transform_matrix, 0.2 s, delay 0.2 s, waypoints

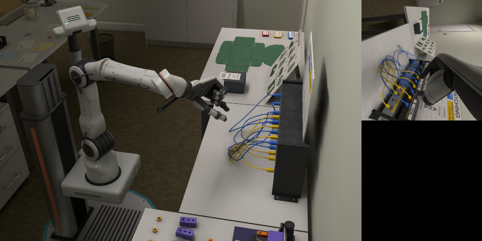R 626 -7 283, 78 0 -63, 0 100 0, 27, tips 21 33 176, 22 100 178, 9 62 106, -14 57 94, -30 55 85. Base. Camera 818 -1356 1144, -22 81 -55, 97 24 -3
matrix: -0.630 -0.004 0.776 0.626 -0.001 1.000 0.005 -0.007 -0.776 0.003 -0.630 0.283; gripper: 0.027; thumb: 0.021 0.033 0.176; index: 0.022 0.100 0.178; middle: 0.009 0.062 0.106; ring: -0.014 0.057 0.094; little: -0.030 0.055 0.085
base: 0.000 0.000 0.000

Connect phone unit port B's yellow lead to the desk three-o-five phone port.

matrix: -0.643 -0.005 0.765 0.572 0.002 1.000 0.009 -0.007 -0.765 0.007 -0.643 0.308; gripper: 0.026; index: 0.021 0.100 0.178; middle: 0.009 0.062 0.105
